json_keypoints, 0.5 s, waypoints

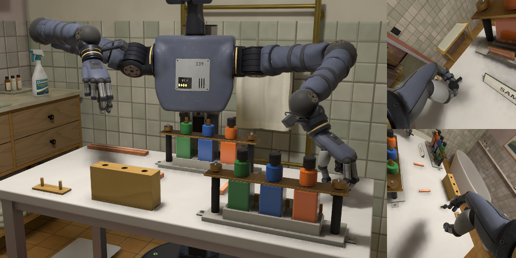R 471 -210 1043, 0 0 -100, 86 51 0, 39, tips 15 20 124, 24 73 125, 6 74 126, -10 41 66, -22 39 60. L 623 420 888, 0 0 -100, -57 -82 0, 15, tips 15 -34 124, 23 -65 125, 6 -63 125, -9 -40 60, -21 -40 54. Base. Camera 1655 211 1277, -96 -13 -24, -13 99 0
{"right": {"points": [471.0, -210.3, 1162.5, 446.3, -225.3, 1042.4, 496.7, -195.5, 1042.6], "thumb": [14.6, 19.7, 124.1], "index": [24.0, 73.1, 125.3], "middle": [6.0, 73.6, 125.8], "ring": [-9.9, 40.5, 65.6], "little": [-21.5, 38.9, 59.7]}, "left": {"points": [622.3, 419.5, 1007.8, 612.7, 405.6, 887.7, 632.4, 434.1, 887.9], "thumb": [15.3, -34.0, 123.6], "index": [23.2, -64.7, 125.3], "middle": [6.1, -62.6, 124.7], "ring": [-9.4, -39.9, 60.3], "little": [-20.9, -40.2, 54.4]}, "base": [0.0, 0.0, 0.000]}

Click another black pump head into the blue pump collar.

{"right": {"points": [470.6, -210.6, 1162.4, 445.8, -225.6, 1042.3, 496.5, -195.6, 1042.6], "thumb": [13.8, 18.9, 124.0], "index": [24.0, 73.3, 125.4], "middle": [6.0, 74.0, 125.7], "ring": [-9.9, 40.3, 65.9], "little": [-21.1, 39.1, 59.2]}, "left": {"points": [586.4, 358.8, 1087.3, 576.9, 355.1, 967.3, 596.0, 363.6, 967.4], "thumb": [17.8, -60.3, 112.1], "index": [21.3, -46.5, 118.7], "middle": [5.5, -48.7, 118.6], "ring": [-9.9, -41.2, 56.7], "little": [-21.0, -40.8, 51.4]}, "base": [0.1, 0.0, 0.000]}
